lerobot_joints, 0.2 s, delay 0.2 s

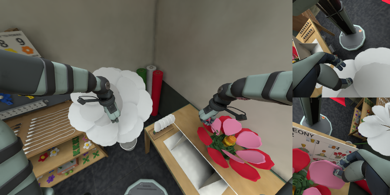R joints 158 16 -4 115 11 -42 -107, 412 -314 376, 0 -53 -85, 2 85 -53, 0, tips 13 33 104, 20 43 105, 6 43 105, -9 36 47. L joints 161 0 3 117 -7 -46 -129, 421 194 398, 39 32 -86, 62 60 51, 31, tips 13 -18 104, 20 -61 106, 5 -61 105, -8 -34 55. Torso joints 840. Base. Camera 135 3 826, 71 2 -71, 3 -100 0
{"right_j1.pos": 158.3, "right_j2.pos": 16.4, "right_j3.pos": -4.1, "right_j4.pos": 114.6, "right_j5.pos": 11.3, "right_j6.pos": -41.7, "right_j7.pos": -106.5, "right_grip.pos": 0, "right_thumb_x.pos": 13.4, "right_thumb_y.pos": 33.0, "right_thumb_z.pos": 104.1, "right_index_x.pos": 20.3, "right_index_y.pos": 42.8, "right_index_z.pos": 105.1, "right_middle_x.pos": 5.8, "right_middle_y.pos": 43.2, "right_middle_z.pos": 105.3, "right_ring_x.pos": -8.7, "right_ring_y.pos": 36.3, "right_ring_z.pos": 47.0, "left_j1.pos": 160.9, "left_j2.pos": -0.1, "left_j3.pos": 3.3, "left_j4.pos": 117.2, "left_j5.pos": -7.2, "left_j6.pos": -46.5, "left_j7.pos": -129.1, "left_grip.pos": 38, "left_thumb_x.pos": 12.7, "left_thumb_y.pos": -17.7, "left_thumb_z.pos": 104.5, "left_index_x.pos": 19.8, "left_index_y.pos": -61.3, "left_index_z.pos": 105.5, "left_middle_x.pos": 5.4, "left_middle_y.pos": -60.8, "left_middle_z.pos": 105.4, "left_ring_x.pos": -8.4, "left_ring_y.pos": -33.9, "left_ring_z.pos": 55.3, "t1.pos": 839.8, "forward.pos": 0.0, "left.pos": 0.0, "turn_left.pos": 0.0}

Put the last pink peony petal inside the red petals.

{"right_j1.pos": 151.8, "right_j2.pos": 23.1, "right_j3.pos": -13.0, "right_j4.pos": 112.4, "right_j5.pos": 8.7, "right_j6.pos": -34.9, "right_j7.pos": -115.6, "right_grip.pos": 0, "right_thumb_x.pos": 15.1, "right_thumb_y.pos": 44.8, "right_thumb_z.pos": 99.5, "right_index_x.pos": 18.4, "right_index_y.pos": 36.9, "right_index_z.pos": 102.6, "right_middle_x.pos": 4.9, "right_middle_y.pos": 37.3, "right_middle_z.pos": 102.3, "right_ring_x.pos": -8.7, "right_ring_y.pos": 36.4, "right_ring_z.pos": 47.0, "left_j1.pos": 160.9, "left_j2.pos": 0.0, "left_j3.pos": 3.3, "left_j4.pos": 117.2, "left_j5.pos": -7.2, "left_j6.pos": -46.5, "left_j7.pos": -129.2, "left_grip.pos": 39, "left_thumb_x.pos": 12.6, "left_thumb_y.pos": -17.9, "left_thumb_z.pos": 104.5, "left_index_x.pos": 19.8, "left_index_y.pos": -61.3, "left_index_z.pos": 105.5, "left_middle_x.pos": 5.3, "left_middle_y.pos": -60.8, "left_middle_z.pos": 105.6, "left_ring_x.pos": -8.5, "left_ring_y.pos": -33.9, "left_ring_z.pos": 55.0, "t1.pos": 839.8, "forward.pos": -0.1, "left.pos": 0.1, "turn_left.pos": 0.0}
